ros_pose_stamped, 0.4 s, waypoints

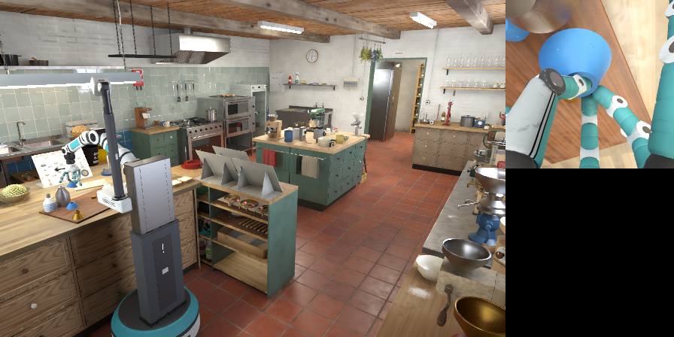R 741 108 156, 1 0 -100, 35 -94 0, 5, tips 0 -11 145, 99 -32 140, 7 8 145, -6 8 146, -96 -31 143. Base. Camera -1758 1084 975, 59 -75 -30, -78 -62 0
pose: {position: {x: 0.7411, y: 0.1079, z: 0.1561}, orientation: {x: 0.984, y: 0.176, z: 0.004, w: 0.000}}
gripper: {position: 0.0051}
thumb: {thumb_x: 0.0000, thumb_y: -0.0105, thumb_z: 0.1451}
index: {index_x: 0.0993, index_y: -0.0322, index_z: 0.1402}
middle: {middle_x: 0.0067, middle_y: 0.0084, middle_z: 0.1451}
ring: {ring_x: -0.0064, ring_y: 0.0083, ring_z: 0.1455}
little: {little_x: -0.0956, little_y: -0.0309, little_z: 0.1428}
base: {forward: 0.0000, left: 0.0000, turn_left: 0.000}

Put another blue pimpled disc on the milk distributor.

pose: {position: {x: 0.7311, y: 0.1707, z: 0.2152}, orientation: {x: 0.945, y: 0.326, z: 0.026, w: 0.031}}
gripper: {position: 0.0000}
thumb: {thumb_x: 0.0000, thumb_y: -0.0042, thumb_z: 0.1416}
index: {index_x: 0.0962, index_y: -0.0311, index_z: 0.1423}
middle: {middle_x: 0.0035, middle_y: 0.0040, middle_z: 0.1421}
ring: {ring_x: -0.0033, ring_y: 0.0038, ring_z: 0.1422}
little: {little_x: -0.1005, little_y: -0.0323, little_z: 0.1391}
base: {forward: -0.0002, left: 0.0000, turn_left: 0.000}
